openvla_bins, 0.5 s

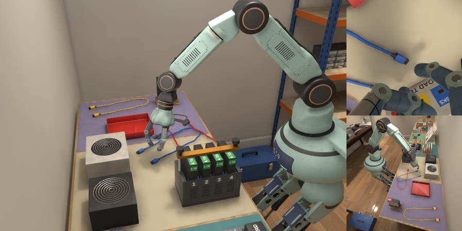R -59 112 1177, -19 94 29, -67 9 -74, 36, tips 0 28 102, 21 12 147, -21 12 147. Base. Camera 757, -2 -87 -49

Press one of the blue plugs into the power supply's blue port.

129 139 140 128 127 128 63 128 128 128 128 128 128 128 128 128 128 128 128
